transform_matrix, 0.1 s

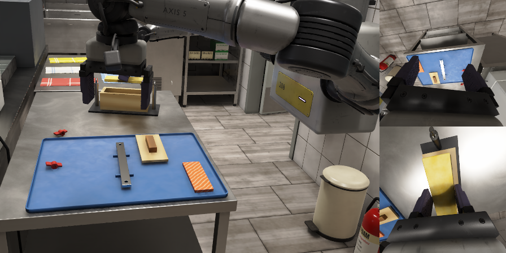R 514 -541 992, 28 -6 -96, -23 -97 -1, 49. L 592 269 1179, 1 -2 -100, 95 -31 1, 94. Base. Camera 633 960 1415, -23 -89 -39, -97 23 6
right matrix: 0.932 -0.227 0.283 0.514 -0.219 -0.974 -0.060 -0.541 0.289 -0.006 -0.957 0.992; gripper: 0.049
left matrix: 0.307 0.952 0.010 0.592 0.952 -0.307 -0.018 0.269 -0.014 0.015 -1.000 1.179; gripper: 0.094
base: 0.000 0.000 0.000

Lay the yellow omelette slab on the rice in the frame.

right matrix: 0.932 -0.226 0.285 0.515 -0.218 -0.974 -0.062 -0.541 0.291 -0.004 -0.957 0.967; gripper: 0.046
left matrix: 0.307 0.952 0.009 0.592 0.952 -0.307 -0.018 0.269 -0.014 0.014 -1.000 1.179
